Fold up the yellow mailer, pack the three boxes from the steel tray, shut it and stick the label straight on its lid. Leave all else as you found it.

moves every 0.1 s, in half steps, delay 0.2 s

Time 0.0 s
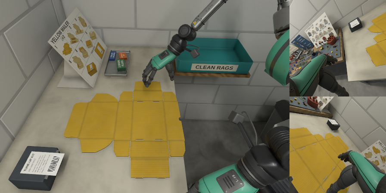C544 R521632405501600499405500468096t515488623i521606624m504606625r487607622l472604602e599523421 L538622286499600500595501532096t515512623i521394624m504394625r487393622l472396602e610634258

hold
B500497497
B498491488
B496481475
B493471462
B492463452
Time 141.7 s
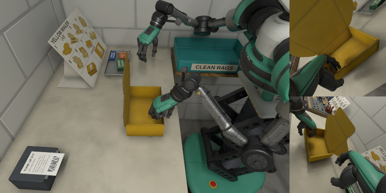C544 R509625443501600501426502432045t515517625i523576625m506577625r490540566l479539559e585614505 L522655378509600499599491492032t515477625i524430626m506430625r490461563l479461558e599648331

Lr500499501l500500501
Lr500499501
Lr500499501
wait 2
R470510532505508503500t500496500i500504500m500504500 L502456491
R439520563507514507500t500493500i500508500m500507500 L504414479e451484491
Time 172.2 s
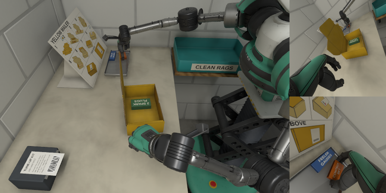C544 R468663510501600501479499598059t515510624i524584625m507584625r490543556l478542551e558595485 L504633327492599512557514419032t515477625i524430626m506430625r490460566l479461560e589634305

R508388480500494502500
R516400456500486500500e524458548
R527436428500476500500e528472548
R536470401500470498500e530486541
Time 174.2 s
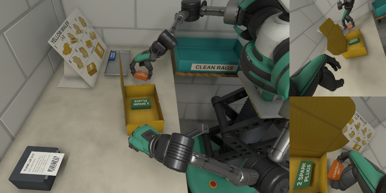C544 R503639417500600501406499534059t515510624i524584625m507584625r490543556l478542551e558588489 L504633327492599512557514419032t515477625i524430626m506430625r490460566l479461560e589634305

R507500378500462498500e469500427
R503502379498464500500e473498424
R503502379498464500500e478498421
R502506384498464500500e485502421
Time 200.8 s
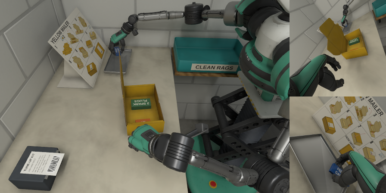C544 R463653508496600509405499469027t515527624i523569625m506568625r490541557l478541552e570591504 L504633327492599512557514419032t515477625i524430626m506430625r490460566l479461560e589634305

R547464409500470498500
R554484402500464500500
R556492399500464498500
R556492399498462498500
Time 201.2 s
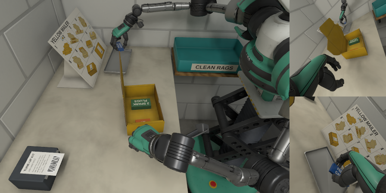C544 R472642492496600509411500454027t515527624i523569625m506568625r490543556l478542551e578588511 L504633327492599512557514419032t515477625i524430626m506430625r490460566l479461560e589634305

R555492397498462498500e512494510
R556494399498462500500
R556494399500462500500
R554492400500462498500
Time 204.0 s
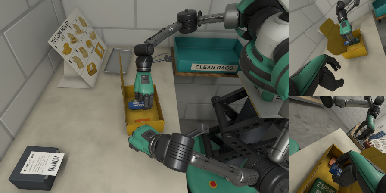C544 R506651390492600499512500401027t515526624i523569625m506568625r490543556l478542551e556599478 L504633327492599512557514419032t515477625i524430626m506430625r490460566l479461560e589634305

R500550500
R500548502
R500534500
R500522500
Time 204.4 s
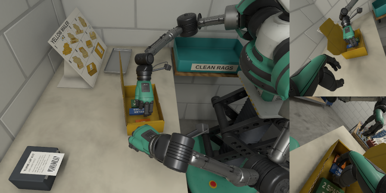C544 R506662390491600500512501401027t515526624i523569625m506568625r490543556l478542551e557603477 L504633327492599512557514419032t515477625i524430626m506430625r490460566l479461560e589634305

R502514500t502516496m500493498
hold
hold
hold
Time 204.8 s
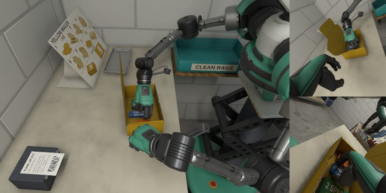C544 R506664389490600498512499401027t515526624i523568625m506567624r490543556l478542551e557604477 L505633327492599512557514419032t515477625i524430626m506430625r490460566l479461560e589634305

hold
R501508504t501509498i500496499m500497499
R501506504t499500500i500499500m500501500
R501504504t500499500i500501500
Rt500498500i500502500m500501500
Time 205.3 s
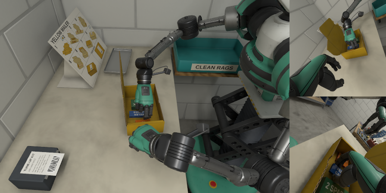C544 R506664390490600498512499401027t515525624i523568625m506568624r490543556l478542551e557604477 L505633327492599512557514419032t515477625i524430626m506430625r490460566l479461560e589634305

Rt500498500i500503500m500502500
Rm500503500
hold
Rm500503501
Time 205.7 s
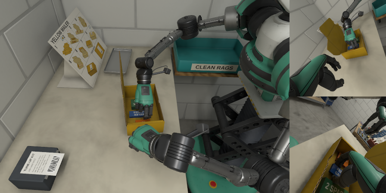C544 R506664390491600498512500401032t515523624i523571625m506568624r490543556l478542551e557604477 L505633327492599512557514419032t515477625i524430626m506430625r490460566l479461560e589634305

R502492502t500498500m500503501 Lt500499500m500501500
R502468500
R500434500 L500486520500490502500
R498400500r500498504l500499503e490452512 L500462553502472508500t500499500
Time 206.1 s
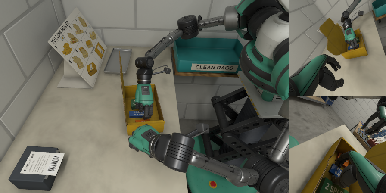C544 R506662390491600499512500401035t515522624i523572625m506571624r490543556l478542551e557603478 L504633327492599512557514419031t515477625i524430626m506431625r490460566l479461560e589634305

R506396519499500506500m500500501r500499503e499450535 L500442584504456511500
R515412548497500517500r500498507l501498506e522458571 L502434595505450513500
R526448582496502529500r500500504l501499503e551478604 L500434596507448513500
R531474606495504538500r500500504e579488623 L498434596505448515500
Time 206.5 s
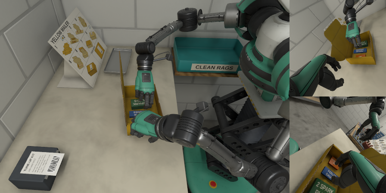C544 R507644394486599499512501401036t515521624i523572625m506572625r490542560l478540554e558594485 L504624340483598511574520436030t515476625i524430626m506431625r490460566l479461560e589638310

R535494615494504542500m500501500r500500502l500500502e599494623 L500436596505448515500
R535504617494502542500r500500502e614494614 L500436596505450513500
R521516596494500534500r500500502 L500436594507450513500
R497538558498500521500r500500502l501500502 L498436594507450513500
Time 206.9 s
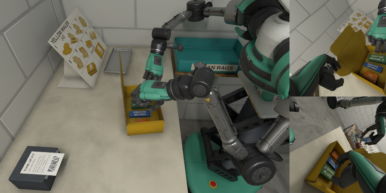C544 R512640415459591495510499400036t515521624i523572625m506572625r490541564l478539557e576592509 L503611359471595506589530466030t515476625i524430626m506431625r490460566l479461560e582639319

R484542522r500499501 L491436591507450513500
R487526505500502502500r500499501 L478436586507450513500e412440560
L456444568504460511500e414424529
R500500500500500500500 L428456537502474508500e433428513
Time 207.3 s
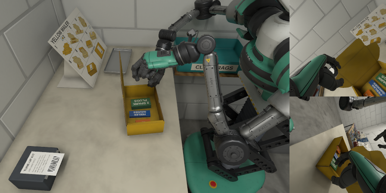C544 R511646423450586494509499400036t515521624i523572625m506573625r490541566l479539559e583594513 L500597379460592498592540503030t515476625i524430626m506431625r490460566l479461560e567631333

L412470507501488504500e457450510
L415482494e474466505
L439492491e484476493
L470496494e492486489
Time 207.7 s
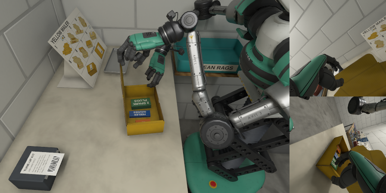C544 R511647423450586494510499400036t515521624i523572625m506573625r490540566l479539559e583594513 L486591381458591494590542511030t515476625i524430626m506431625r490460566l479461560e556620335

R502498500
hold
hold
R489516498t500503500i500497500m500497500 L500520498t500497500i500504500m500503500
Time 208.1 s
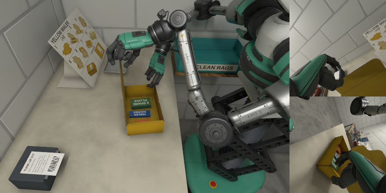C544 R511646423450587494510499400036t515521624i523572625m506573625r490540566l479539559e583594513 L483590381458591495590542511030t515476625i524430626m506431625r490460566l479461560e555618334

R481534498t500505500i500495500m500495500 L502540498t500494500i500506500m500505500
R477546496t500505500m500495500 L502552498i500506500m500505500
R477540496t500505500i500495500m500495500 L502546498500498500500t500495500i500506500m500505500
R485524497t500504500i500495500m500495500 L502530500t500495500i500506500m500505500
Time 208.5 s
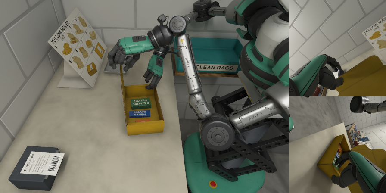C544 R508652422450587494510499400028t515525624i523568625m506568625r490540566l479539559e581596511 L483597380458591495590542511021t515471625i524435626m506435625r490460566l479461560e558622332

R494510499t500504500i500495500m500495500 Lt500495500i500506500m500505500
Rt500504500i500495500m500495500 Lt500495500i500507500m500505500
Rt500504500i500495500m500495500 L500498500t500495500i500507500m500505500
R500500500500498500500t500504500i500495500m500495500 Lt500495500i500507500m500505500
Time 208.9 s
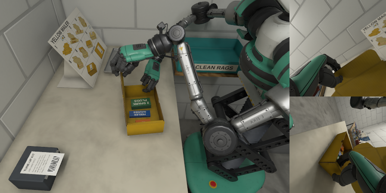C544 R506655422450587494510499400017t515530624i523562625m506563625r490540566l479539559e580598510 L483601380458591495590542512009t515465625i524442626m506441625r490460566l479461560e560624331

Rt500505500i500495500m500495500 Lt500495500m500505500
Rt500505500i500498500m500495500 Lt500499500i499503499m500505500
Rt500505500i500500499m500500499 Lt500492497i498508497m500502498
R500500502t500501500i500498499m500498499 Lt502480492i497512495m499506496r500500497l500500498
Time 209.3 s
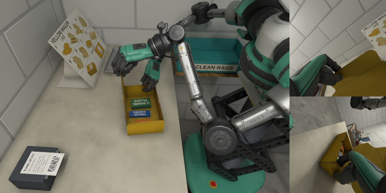C544 R506655422450587493511498401008t515535625i524558626m506558626r490540566l479539559e580598510 L483600380458591495590542512003t515464626i525446627m506447626r490460566l479461560e560623332

Rt501510497i499492498m500493497r500500499l500500499 Lt504469486i496514494m499509494
Rt502519492i498487496m499487495r500500497l500500497 Lt504467485i496513494l501500497
Rt503527487i497483493m499484492 Lr500500497
Rt503526488i497485494r500500497 Li497511495l501499498
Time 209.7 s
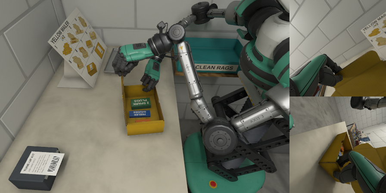C544 R506655422450587493511499401005t515537624i524557626m507557626r490540565l479539558e580598510 L483600381459591495590542512000t515464625i523451625m506450623r490460563l479461558e560623332

Rt503526488i496485494r500500497l501501498 Lm500509495r500500497l501500498
Rl501501498 Lr500500497l500500498
Rr500500497l501501498
R505500503500506500500r500500497l500500498 L515504505499504515500t503471487i497513494m498510494r499499497l500500498
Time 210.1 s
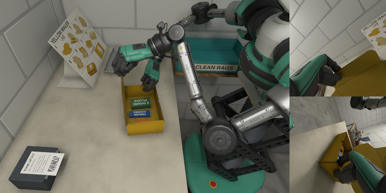C544 R506655422450587493511498401004t516537624i523556626m508556625r490540561l479540555e580598510 L483601380459591495590542512000t515462624i523449626m508448624r491460560l479460555e560623332

R511498504500512500500 L542510514497510535500
R517498505502516500500r500501497l500500498 L557520519496516552500l500499498
R519500504502516500500 L557532519497518556500
R518500507500516500500e512492512 L544546518499518555500t503472487m496512493r500499499l500499498e588538420
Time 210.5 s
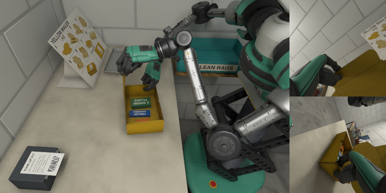C544 R507655422450587497504499400004t515537624i523556626m508556625r490540558l479540553e581598511 L488601382441581496581559506000t516461624i525449626m509448624r490459558l479460553e567629325

R516500507500518500500r499501499l500501499 L532560516501518555500e589528424
R511498506500514500500 L519570513501514555500t503475488i494516493m496514492r500499499l500499499e586524438
R507500503 L507574507500508553500m498512494r500499499e574524463
R502500502500502500500t504526488m497485492r500502499 L501568504500502551500e554518485
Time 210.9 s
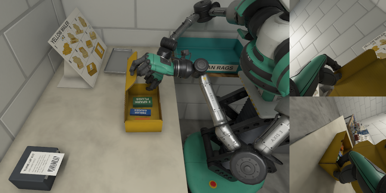C544 R511655424450587502493499400004t515537624i523556626m508557625r490542557l478541551e583597513 L495608385415552503552585499000t516458623i525446626m508446624r490458557l478459551e583636311

L497564505501502547500e532512498
L493556503500502541500t503474487
L490548502501502535500
L491536504500500522500
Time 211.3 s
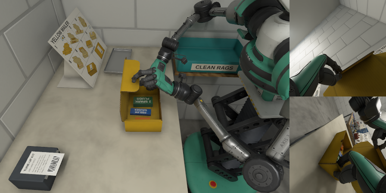C544 R511655424450586502493499400004t514537624i523556626m506557625r490543556l478541551e584597513 L495616386402520505520598499000t515460624i523446626m508445624r490457556l478458551e591638310

hold
L496520503
R498498500
L500502502498500480500
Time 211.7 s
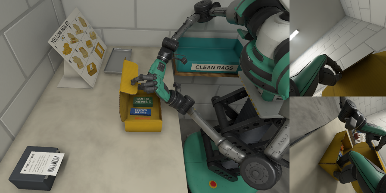C544 R511655424450586503493499400004t514537624i523556625m506557625r490543556l478541551e584597513 L494618386400508505508600500000t515460624i523445627m508444624r490457556l478458551e589639311

L508478500498500460500
L506456501497500444500e507500495
L498442500496502440500e481494506
L494452503497502454500
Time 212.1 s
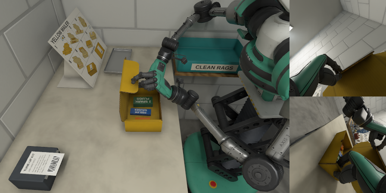C544 R511655424450587502493499400004t514537624i523555625m506557625r490543556l478541551e584597513 L495614386404528504528596500000t515459624i523446627m508445624r490457556l478458551e591639311

L498476502497502476500
Rt506527488m499485493 L500494502498502492500
hold
hold
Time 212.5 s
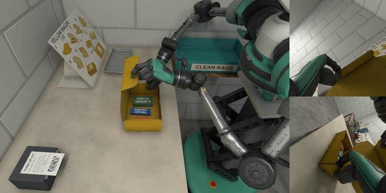C544 R511655424450587503493499400004t514537624i523555625m506556625r490543556l478541551e584597513 L495609386412547505547588497000t515458623i523446626m507446624r490457556l478458551e587638312

hold
hold
Lt503475488i497516493r500499500
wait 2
Rt504520492i499491496m500490495 Lt502482493i499512496m498509496
Rt501506498i500497499m500497499 Lt500495498i500503499m499503499
R500498500t500499500i500501500m500501500 Lt500501500i500499500m500499500
Rt500499500i499502500 Lt500501500m501499500
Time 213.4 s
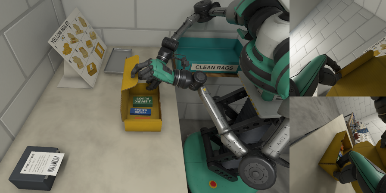C544 R511655424450587502493499400004t515536624i523555625m506556626r490543556l478541551e584597513 L495609386412547505547588498000t515459623i524446627m507446625r490457556l478458551e587638312

R500498500t500499500i499502500m499502500 Lt500502500i499498500m501498500
Rt500498500i499502500m500502500 Lt500502500i499498500m500498500
Rt500495500i500506500m500507500r500499502l500499502 L500500500t500507500i500491500m500494500r500501501l500501501
Rt500489500i501511500m500511500r500497503 Lt500512501i500488499m499488500r500502504l501502503
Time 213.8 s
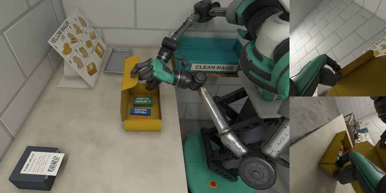C544 R511655424450587503493499400009t514534624i522557625m506558626r490543556l478541551e584597513 L495609386412547505547588498002t515461624i523443627m508444625r490457556l478458551e587638312

Ri501511500m500510500r500498507l500498505 Lt500514501i501487499m499487500r500503506l501502505
Rt501494500r500500505 Li501493499r500501504l500501503
Rr500500503 Lm500497500l500500502
Rr500500502l501500502 Lr500500502l500500502
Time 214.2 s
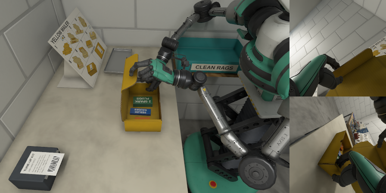C544 R511655424450587503493499400030t514524624i523568625m506569626r490541561l478540555e584597513 L495609386412547505547588497027t515473624i523431626m507431625r490459561l479460555e587638312

Rr500500502
Rr500500502l501500502 Lr500500502
Rr500500502l500500502 Lm499500500r500500502l500500502
Lr500500502
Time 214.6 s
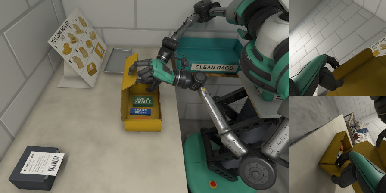C544 R511655424450587503493499400032t515523624i523570625m506570626r490541565l479539559e584597513 L495609386412547505547588497032t515477625i524430626m506430625r490459564l478461558e587638312

Rr500499501 Lr500500502
Rr500499501 Ll501500501
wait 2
R512478500 L518484499500500492500
R532446498 L546460497500498478500
R527430505493510495500 L547456479508500466500
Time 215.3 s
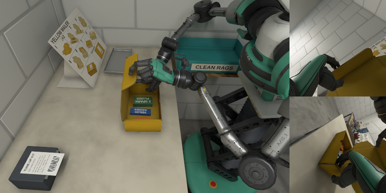C544 R511654424450587503493499400032t515523624i523570625m506570626r490540566l478539559e584597513 L495609386413549505549587498032t515477625i524430626m506430625r490459566l479461559e587638312

R503442516479526486500 L517478452521504461500
R478458525469540478500 L484502430533504459500e506482458
R468464525467544476500 L470512420537504458500
R468464525467544476500 L470512420537504458500
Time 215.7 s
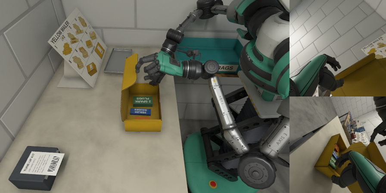C544 R514643425455589500481491402032t515523624i523570625m506570626r490540566l478539559e588593517 L501604380425565511566575504032t515477625i524430626m506430625r490459566l479461559e587636309

R470462526467542478500 L474510421537504458500
R473462528467542478500 L477508423537502458500
R471464530467544476500 L475510423537502458500
R471464528467544476500 L473512424537502458500
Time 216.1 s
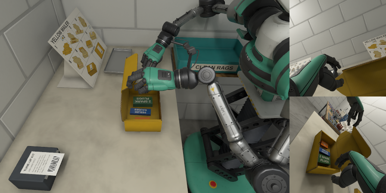C544 R509636430469595490451475416032t515523624i523570625m506570626r490540566l478539559e591592518 L496607365446578532584551518032t515477625i524430626m506430625r490459566l479461559e589632301

R471464528467544476500 L471514424537504458500
R473464528467542478500 L469520437537504460500
R473464528467542478500e505490503 L467530456535504463500
R473466528467542478500e503488504 L467536488527502472500
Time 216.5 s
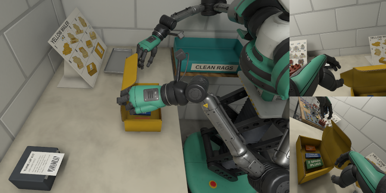C544 R503629435481595475425470442032t515523624i523570625m506570626r490540566l478539559e593591519 L491609351470580553595519525032t515477625i524430626m506430625r490459566l479461559e588629298

R471464530467544476500 L472536522
R473466530467544476500 L482528534
R475464529467544476500 L492514522
R476466525469542478500 L499502506
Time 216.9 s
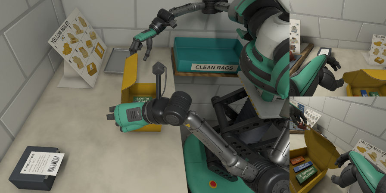C544 R498622440486590459407474474032t515523624i523570625m506570626r490540566l478539559e593589520 L486616350483574565597500525032t515477625i524430626m506430625r490459566l479461559e584630302

R474468523469542478500
R470474514467542478500
R466484505467544476500
R466502484476532482500
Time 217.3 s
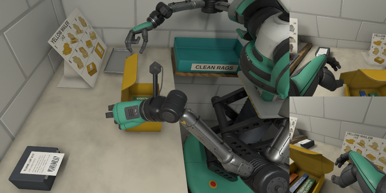C544 R493615445486582444401487506032t515523624i523570625m506570626r490540566l478539559e592589520 L485617352483574565597500525032t515477625i524430626m506430625r490459566l479461559e584630302

R470520461488516490500
R480526459
R491514477500502500500
hold
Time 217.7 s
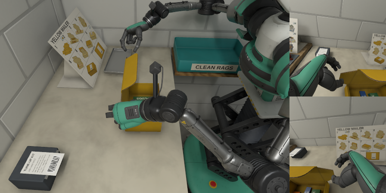C544 R486617439483575435403500525032t515523624i523570625m506570626r490540566l478539559e586592516 L485617352483574565597500526032t515477625i524430626m506430625r490459566l479461559e584630302

R502498502
hold
R500502498t500504500i501496500m501495499 L498504502t500496500i500504500m500503500
R494514489t500505500i501495500m501494499 L494514513t500494500i500506500m500504500
